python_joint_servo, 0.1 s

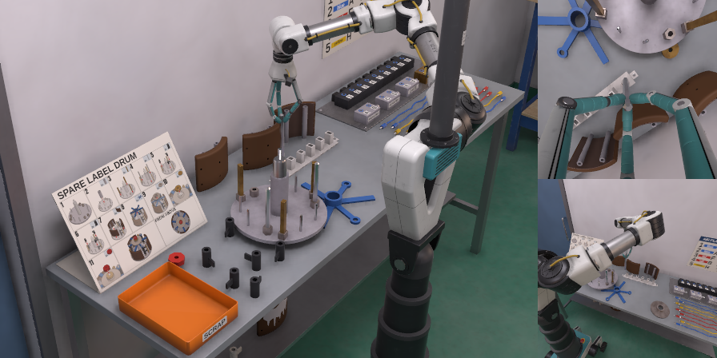R joints 119 39 -121 96 110 -76 27, 618 -229 237, 0 0 -100, 93 37 0, 6, tips 0 -9 198, 8 5 200, -8 5 199. Torso joints 400. Base. Camera -708 1463 1463, 52 -64 -56, -77 -63 1
arm.servo_j([2.082, 0.679, -2.114, 1.684, 1.922, -1.329, 0.479])
arm.gripper.move(0.006)
arm.move_thumb(0.000, -0.009, 0.198)
arm.move_index(0.008, 0.005, 0.200)
arm.move_middle(-0.008, 0.005, 0.199)
torso.move(0.400)
base.move(0.000, 0.000, 0.000)

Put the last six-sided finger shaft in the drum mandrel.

arm.servo_j([2.083, 0.564, -2.087, 1.710, 1.954, -1.303, 0.685])
arm.gripper.move(0.024)
arm.move_thumb(0.000, 0.010, 0.190)
arm.move_index(-0.020, -0.011, 0.185)
arm.move_middle(0.018, -0.011, 0.186)
